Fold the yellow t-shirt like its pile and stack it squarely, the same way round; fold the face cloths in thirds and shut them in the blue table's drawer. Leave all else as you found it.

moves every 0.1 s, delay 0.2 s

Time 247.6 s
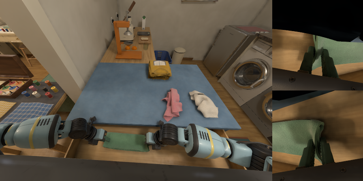C548 R514659284459591502591541495014e609598257 L456661287541591498591459495018e370572263 E503548

R501499500500500497500 L499499500500500502500
R505500500500500495500 L495499500500500505500
R509500499499500492500 L491500500500500508500
R511500499499500491500 L489500500501500509500
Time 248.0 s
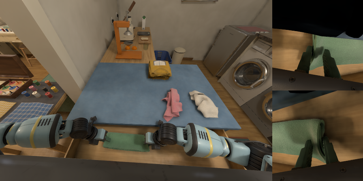C548 R514659284463593502593537495023e608598258 L456661287537593498593462495024e371572264 E503548

R511499500500500491503 L488500501501500509503
R513499499500500492500 L487500501500500508500
R515500499499500493504 L486500500500500507500
R515500499499500493500 L485499500500500507500
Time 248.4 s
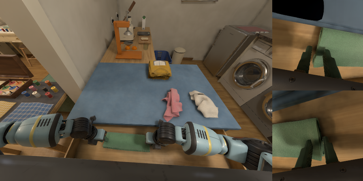C548 R518659283475597502597525495024e606597261 L451660287525597499597475495027e372572265 E503548

R513497499500500493503 L486497501500500507504
R509485500500500494500e501491509 L491486500500500506500
R505473500499500495503 L495474500500500505503
R503468500499500495500 L497468500501500505500
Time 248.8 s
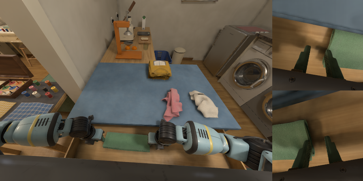C548 R525658283485599501599515495031e607596261 L445660287515599499599485495031e371571265 E503548

R502467500500500495500 L498467499500500505500e498485504
R501464500500500496500 L498464499500500504500e497483504
R502461500499500497500 L498461500500500503500e496483502
R502459500499500497500 L498459499500500503500e498484502
